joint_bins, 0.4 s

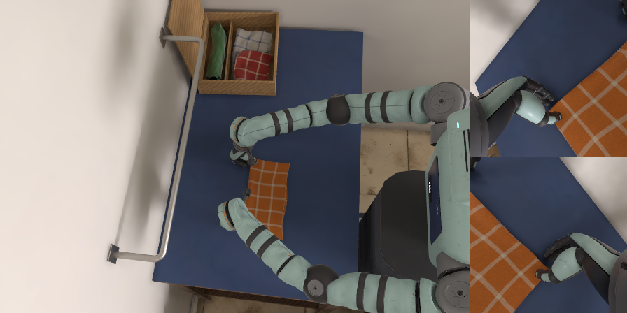R joints 59 23 -25 59 74 -111 61, 592 -174 23, -50 3 -87, 87 1 -50, 27, tips 13 20 104, 18 60 105, 3 59 105. L joints 75 14 -52 44 85 -95 69, 594 38 25, -50 -3 -87, -87 0 50, 24, tips 13 -21 105, 18 -58 105, 3 -58 105. Torso joints 226. Base. Camera 453 345 1364, 13 -37 -92, -99 -12 -9

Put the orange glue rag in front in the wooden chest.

131 129 128 128 124 133 126 84 128 128 128 128 127 128 128 128 128 131 129 128 128 123 133 127 78 128 128 128 128 128 128 128 128 128 128 128 128 128
